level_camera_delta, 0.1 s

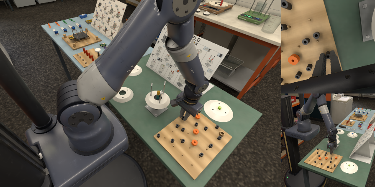R 218 610 432, -1 100 -1, -63 0 77, 13. Base. Camera 644, 1 72 69, 100 -2 0

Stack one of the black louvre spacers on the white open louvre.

R496467502500500500496 B500500500
